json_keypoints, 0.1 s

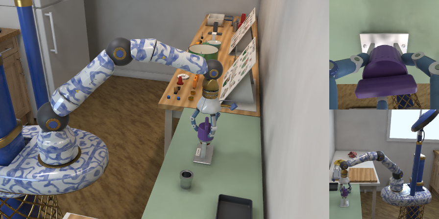R 610 146 120, 1 -1 -100, -58 -81 0, 55, tips 0 -33 145, 30 20 146, -35 15 146. Camera 581 -925 808, -11 86 -49, 99 14 2
{"arm": {"points": [608.6, 147.2, 239.8, 631.5, 176.6, 119.6, 587.6, 115.3, 120.0], "thumb": [0.0, -33.1, 145.1], "index": [29.9, 20.4, 145.9], "middle": [-34.5, 15.2, 145.8]}}

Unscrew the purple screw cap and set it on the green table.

{"arm": {"points": [608.1, 147.6, 240.5, 614.4, 176.9, 120.4, 604.5, 116.8, 120.6], "thumb": [0.0, -5.7, 133.0], "index": [-5.1, -3.9, 125.0], "middle": [5.5, -1.3, 125.3]}}
